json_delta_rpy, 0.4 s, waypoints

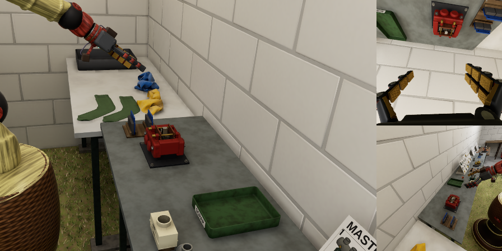R 456 -265 381, 50 -61 -61, 70 70 -14, 132. Base. Camera -655 -839 757, 86 29 -43, 35 -93 7

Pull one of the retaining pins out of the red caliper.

{"arm": {"position": {"x": -9.2, "y": -5.0, "z": -0.8}, "rotation": {"roll": 4.7, "pitch": -6.5, "yaw": -6.5}}, "base": {"forward": -0.1, "left": 0.2, "turn_left": 0.0}}
